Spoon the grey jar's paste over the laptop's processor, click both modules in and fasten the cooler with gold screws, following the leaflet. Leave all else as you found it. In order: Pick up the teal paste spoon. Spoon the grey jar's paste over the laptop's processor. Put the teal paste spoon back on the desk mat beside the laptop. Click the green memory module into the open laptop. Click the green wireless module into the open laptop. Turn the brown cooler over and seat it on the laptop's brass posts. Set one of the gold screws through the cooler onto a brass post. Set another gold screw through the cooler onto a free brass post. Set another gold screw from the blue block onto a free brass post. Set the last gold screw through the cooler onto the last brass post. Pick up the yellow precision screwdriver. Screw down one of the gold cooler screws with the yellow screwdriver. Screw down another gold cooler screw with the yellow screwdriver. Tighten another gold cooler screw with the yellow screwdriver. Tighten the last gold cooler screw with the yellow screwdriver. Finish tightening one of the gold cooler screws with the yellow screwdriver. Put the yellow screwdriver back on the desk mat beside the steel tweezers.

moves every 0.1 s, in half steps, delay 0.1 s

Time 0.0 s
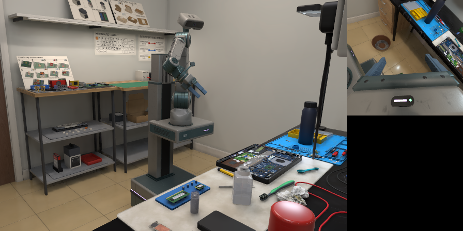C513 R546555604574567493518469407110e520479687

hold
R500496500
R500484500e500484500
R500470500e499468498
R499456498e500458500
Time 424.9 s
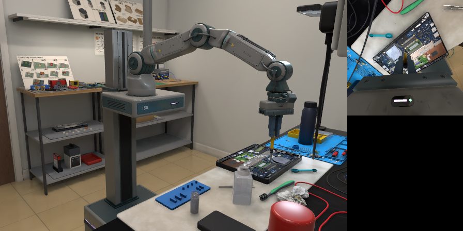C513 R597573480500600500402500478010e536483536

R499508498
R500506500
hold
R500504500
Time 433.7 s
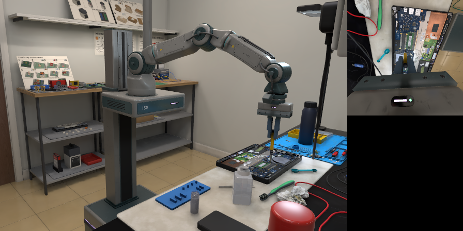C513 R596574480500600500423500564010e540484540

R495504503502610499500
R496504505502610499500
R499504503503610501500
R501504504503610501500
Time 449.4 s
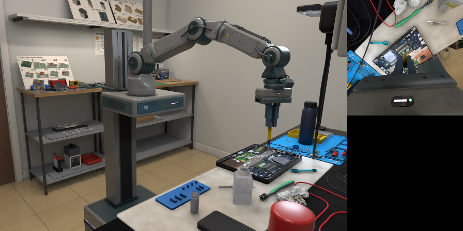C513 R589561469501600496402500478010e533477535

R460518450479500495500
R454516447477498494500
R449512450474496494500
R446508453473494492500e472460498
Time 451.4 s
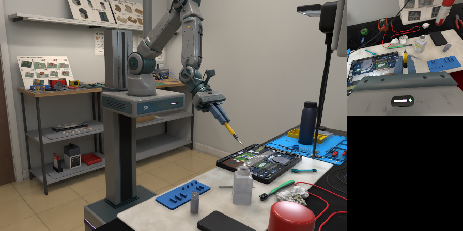C513 R549557466549559436420500440010e518447549

R498496511
R499498506499498498500
hold
R497500499
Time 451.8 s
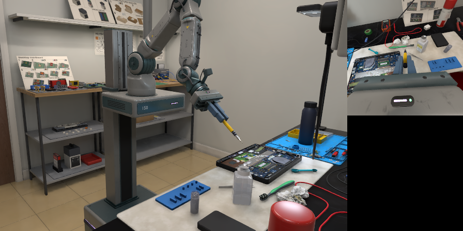C513 R549556468551557436422500438010e519446550

hold
R502504499
R505524497491500494500
R507550495481500486500
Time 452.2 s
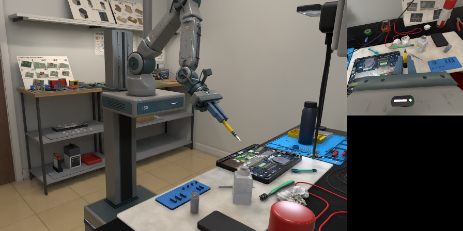C513 R549557468552556436422500438010e519446550

R506570491475500481500
R505578489471500476500e578634458
R505580489469500475500e572652460
R507580493469500475500e566666472
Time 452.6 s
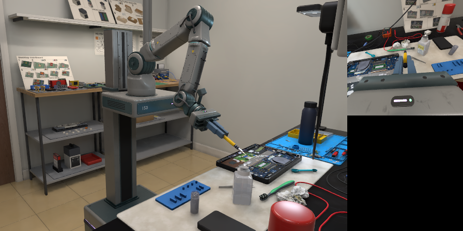C513 R550572466559536427422500437010e532466542

R505580494469500475500e551666479
R503580493469498475500
R502570496476500480500
R501556497485500486500
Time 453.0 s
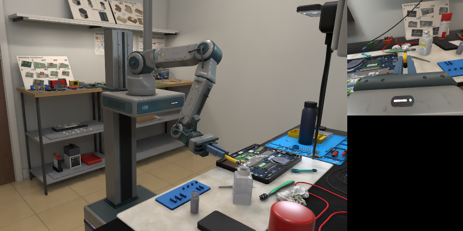C513 R551588464563509423423499437010e542500537

R500548500493500493500
R500546500e512564518
R500536500e515544521
R501522502e503528508
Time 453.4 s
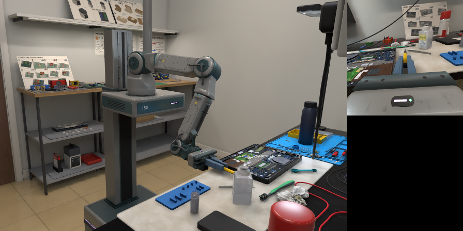C513 R551599464564502423423500436010e542517536

R499510498
hold
hold
hold
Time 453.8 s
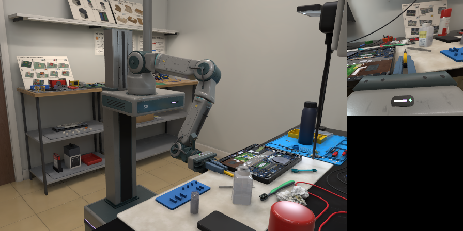C513 R551601464563502422422500437010e543520537

R501500502500500500510
R501500502500500500509
hold
hold
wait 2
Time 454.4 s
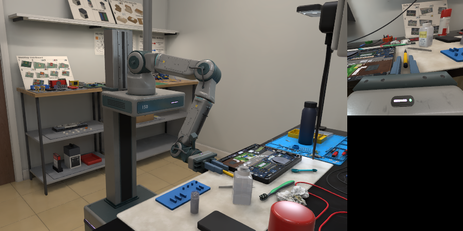C513 R551600464563502422422500437020e543520537

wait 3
R493472507501500502521
R487444516505500504500
R484434523512500511500
R480442528522500519500
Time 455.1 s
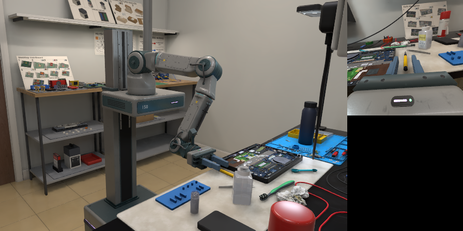C513 R550597465563503422422500437035e544514538

R476446529527500522500e504384527
R474446530530500523500
R474446533530500523500
R474448533529500524500
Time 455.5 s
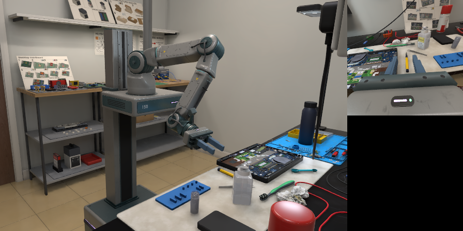C513 R545583472561527425422500437040e545491544

R478456527524500520500
R482466520519500516500
R490482510511500509500
hold
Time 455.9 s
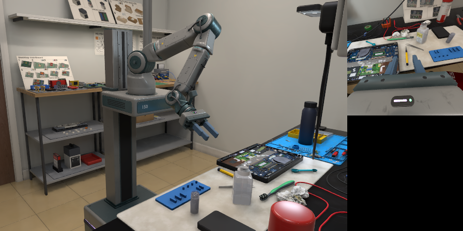C513 R540574478555548432422500437040e541471552

R500500500
hold
hold
hold
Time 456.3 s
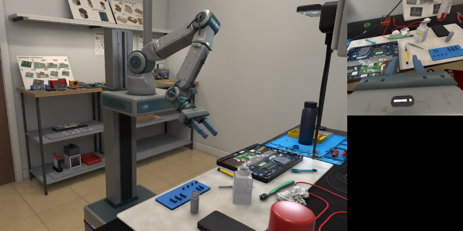C513 R540573479554550433422500437040e541469552

hold
hold
hold
hold
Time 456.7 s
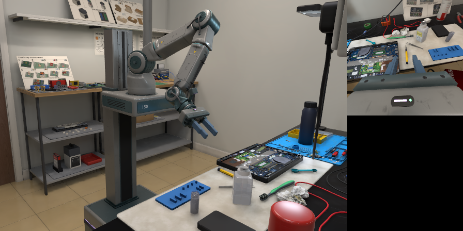C513 R540573479554550433422500437040e541469552

hold
hold
hold
hold
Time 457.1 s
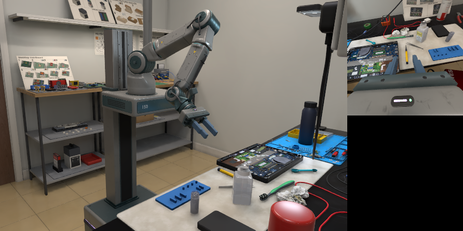C513 R540573479554550433422500437040e541469552

done
